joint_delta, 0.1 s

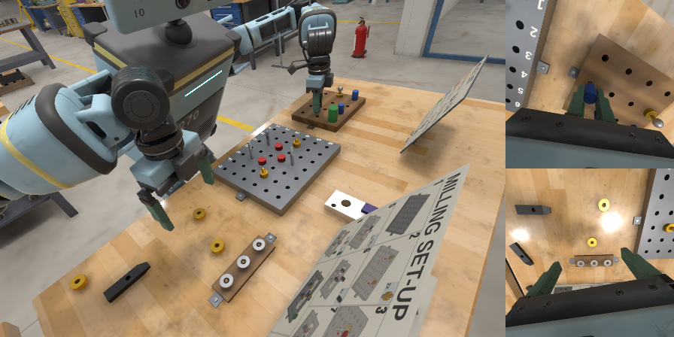R joints 150 73 -98 125 -70 102 -126, 382 -336 172, 0 0 -100, -1 100 0, 110. L joints 136 56 -103 124 -83 85 -110, 425 246 64, -1 1 -100, -6 100 1, 21. Torso joints 365. Base. Camera 691 -524 508, -46 60 -65, 85 50 -15

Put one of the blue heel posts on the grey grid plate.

R500501500500500500499500 L532484535504551537522489 B500500500
